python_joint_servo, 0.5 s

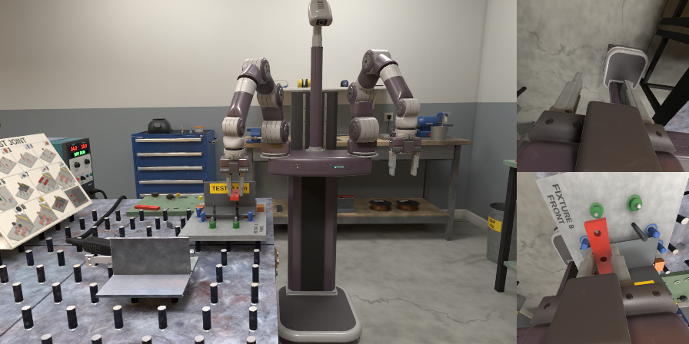R joints 21 19 28 96 -2 41 -21, 405 -331 180, -7 0 -100, 2 -100 0, 28. L joints 15 -15 47 106 0 43 -17, 330 262 231, -1 0 -100, -3 -100 0, 65. Torso joints 687. Base. Camera 1570 -211 481, -98 -3 -19, -3 100 -2
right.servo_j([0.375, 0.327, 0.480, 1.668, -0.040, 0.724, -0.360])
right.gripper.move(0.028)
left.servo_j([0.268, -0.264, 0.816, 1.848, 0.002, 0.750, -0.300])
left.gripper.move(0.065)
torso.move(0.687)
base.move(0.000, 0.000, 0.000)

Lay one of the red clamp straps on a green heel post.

right.servo_j([0.353, 0.343, 0.481, 1.655, -0.037, 0.716, -0.330])
right.gripper.move(0.016)
left.servo_j([0.269, -0.264, 0.816, 1.848, 0.003, 0.751, -0.302])
